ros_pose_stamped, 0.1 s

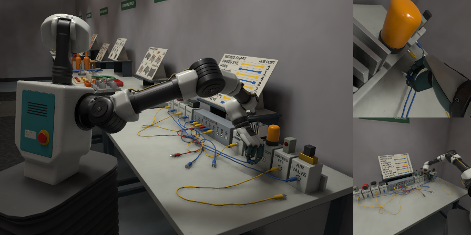R 415 -605 53, 0 1 -100, -50 -87 0, 9, tips 15 32 124, 23 58 125, 5 55 125, -10 43 56, -22 42 51. Base. Camera -613 -710 522, 88 37 -29, 40 -92 3
pose: {position: {x: 0.4155, y: -0.6051, z: 0.0530}, orientation: {x: -0.966, y: 0.258, z: 0.002, w: 0.003}}
gripper: {position: 0.0095}
thumb: {thumb_x: 0.0153, thumb_y: 0.0320, thumb_z: 0.1244}
index: {index_x: 0.0231, index_y: 0.0584, index_z: 0.1251}
middle: {middle_x: 0.0055, middle_y: 0.0545, middle_z: 0.1246}
ring: {ring_x: -0.0105, ring_y: 0.0432, ring_z: 0.0558}
little: {little_x: -0.0220, little_y: 0.0420, little_z: 0.0511}
base: {forward: 0.0000, left: 0.0000, turn_left: 0.000}

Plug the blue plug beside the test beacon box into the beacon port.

pose: {position: {x: 0.4169, y: -0.6062, z: 0.0529}, orientation: {x: -0.967, y: 0.254, z: -0.002, w: 0.003}}
gripper: {position: 0.0000}
thumb: {thumb_x: 0.0156, thumb_y: 0.0540, thumb_z: 0.1164}
index: {index_x: 0.0216, index_y: 0.0481, index_z: 0.1213}
middle: {middle_x: 0.0055, middle_y: 0.0458, middle_z: 0.1198}
ring: {ring_x: -0.0107, ring_y: 0.0436, ring_z: 0.0555}
little: {little_x: -0.0213, little_y: 0.0412, little_z: 0.0510}
